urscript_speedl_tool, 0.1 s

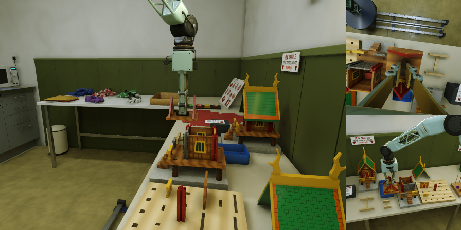R 44 200 948, 0 100 -1, 16 1 99, 15. Camera 427, 0 23 97, 100 0 0

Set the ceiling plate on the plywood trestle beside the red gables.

speedl(in_tool([0.045, 0.083, 0.197, 0.00, 0.00, 0.00]), a=5)
rq_move(255)
